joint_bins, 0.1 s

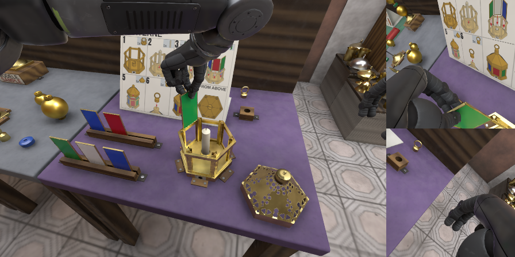R joints 142 71 -104 116 -94 79 -135, 490 -316 204, 0 0 -100, 100 1 0, 48, tips 15 15 125, 23 78 126, 6 79 126, -10 40 66, -21 39 60. L joints 137 9 -107 84 92 -105 120, 551 64 213, 3 2 -100, -57 -82 -3, 0, tips 15 -41 124, 24 -53 125, 6 -54 125, -10 -43 56, -22 -42 51. Torso joints 152. Base. Head 6 32. Camera 190 8 451, 71 10 -70, 11 -99 -3

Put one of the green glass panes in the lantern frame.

128 128 128 128 128 128 128 129 128 128 128 128 128 128 128 128 128 128 128 128 128 128 128 127 128 128 130 127 129 130 0 128 128 128 128 128 128 128 128 128 128 128 128 128 128 128 128 128 128 128 128 128
